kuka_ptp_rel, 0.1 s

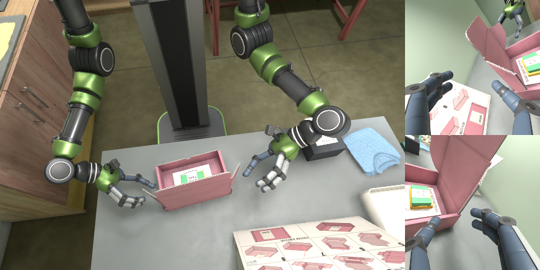R joints 18 4 77 50 -100 -37, 541 -150 132, 58 75 -30, 74 -34 58, 55, tips 0 -67 145, 12 5 145, -12 5 144. L joints 22 5 91 48 -108 -43, 547 184 217, 57 -79 -24, -63 -22 -74, 69, tips 0 44 146, 12 -43 147, -12 -43 147. Torso joints 757. Base. Camera 708 51 819, -46 1 -89, 12 99 -5

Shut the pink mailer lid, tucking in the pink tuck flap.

R: PTP_REL {A1 -0.77, A2 0.07, A3 -0.24, A4 0.09, A5 1.10, A6 -0.13}
R: GRIP(54.8)
L: PTP_REL {A1 -0.38, A2 -0.24, A3 0.17, A4 0.03, A5 0.33, A6 0.21}
L: GRIP(65.0)
L: SET_thumb({thumb_x 0.0, thumb_y -3.6, thumb_z 0.0})
L: SET_index({index_x 0.0, index_y 4.3, index_z 0.0})
L: SET_middle({middle_x 0.0, middle_y 3.9, middle_z 0.0})
